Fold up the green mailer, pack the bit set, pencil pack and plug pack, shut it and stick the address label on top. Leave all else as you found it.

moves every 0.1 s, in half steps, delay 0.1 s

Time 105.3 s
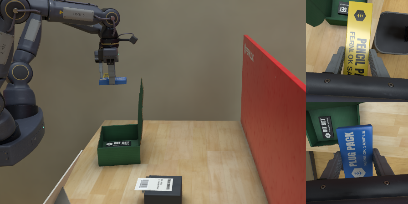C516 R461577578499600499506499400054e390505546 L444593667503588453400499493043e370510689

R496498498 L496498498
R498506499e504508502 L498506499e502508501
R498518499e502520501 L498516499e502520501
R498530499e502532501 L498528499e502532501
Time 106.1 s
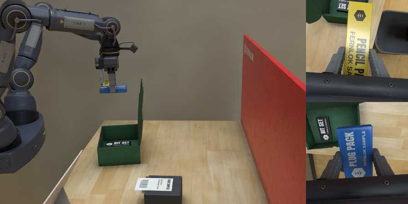C516 R460588578499600499506499400054e390515546 L443604667503588453400500493043e370521689

R498540499e502542501 L498538499e503542499
R498540499e502542501 L498538499e502542501
R498538499e502542501 L498540499e502542501
R498538499e502542501 L498538499e502542501
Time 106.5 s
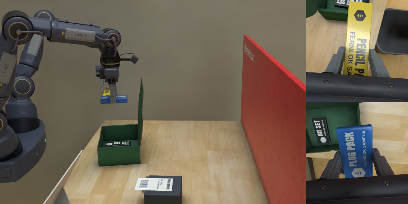C516 R460597578500600499506499400054e390524547 L443613667503588453400500493043e370530689

R498538499e502542501 L498536499e502542501
R496538498e502542501 L498536499e500542500
R497538496e502542501 L498538499e503542499
R499538497e502542501 L499538497e503540499
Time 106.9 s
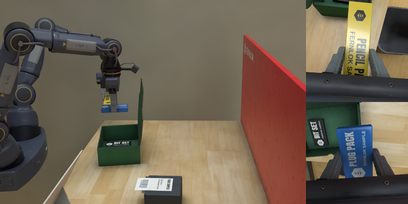C516 R460606578500600499506499400054e390533546 L443622667503588453400500493043e370539689

R498538499e502542501 L499540497e502542501
R498536499e502542501 L498536499e500542500
R498528499e500542500 L496528500e496540498
R498514499e500528500 L498514499e498526499
